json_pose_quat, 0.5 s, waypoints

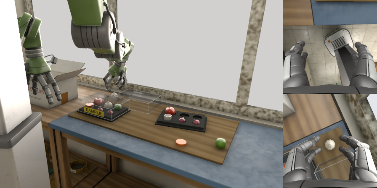R 709 -158 83, 34 28 -90, 63 -77 0, 50, tips 18 -33 147, 18 33 147, -18 34 147, -18 -33 147. L 314 47 159, 1 -5 -100, -50 -86 3, 126, tips 18 74 147, 18 -74 147, -18 -74 147, -18 74 147. Base. Camera -479 -357 455, 94 4 -33, 4 -100 2
{"right": {"position": [0.709, -0.158, 0.083], "rotation": [0.077, -0.918, -0.327, -0.213], "gripper": 0.050, "thumb": [0.018, -0.033, 0.147], "index": [0.018, 0.033, 0.147], "middle": [-0.018, 0.034, 0.147], "ring": [-0.018, -0.033, 0.147]}, "left": {"position": [0.314, 0.047, 0.159], "rotation": [0.021, 0.965, -0.260, 0.012], "gripper": 0.126, "thumb": [0.018, 0.074, 0.147], "index": [0.018, -0.074, 0.147], "middle": [-0.018, -0.074, 0.147], "ring": [-0.018, 0.074, 0.147]}, "base": [0.000, 0.000, 0.000]}

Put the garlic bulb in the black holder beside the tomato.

{"right": {"position": [0.717, -0.149, 0.037], "rotation": [0.077, -0.918, -0.326, -0.213], "gripper": 0.027, "thumb": [0.018, -0.019, 0.147], "index": [0.018, 0.021, 0.147], "middle": [-0.018, 0.020, 0.147], "ring": [-0.018, -0.021, 0.147]}, "left": {"position": [0.315, 0.047, 0.159]}}
